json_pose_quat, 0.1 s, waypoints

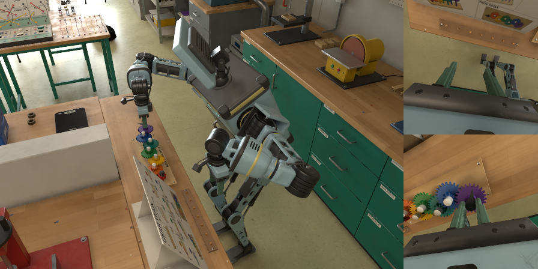R 434 -184 134, 0 0 -100, -25 -97 0, 22. L 343 387 195, 0 0 -100, -9 -100 0, 60. Base. Camera 777 1168 1131, -34 -71 -62, -90 44 -1
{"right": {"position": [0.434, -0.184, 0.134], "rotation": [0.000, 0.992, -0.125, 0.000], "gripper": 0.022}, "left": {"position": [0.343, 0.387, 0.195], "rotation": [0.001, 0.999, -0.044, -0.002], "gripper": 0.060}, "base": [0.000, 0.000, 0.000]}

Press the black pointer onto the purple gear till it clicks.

{"right": {"position": [0.434, -0.184, 0.129], "gripper": 0.011}, "left": {"rotation": [0.002, 0.999, -0.044, -0.003]}}
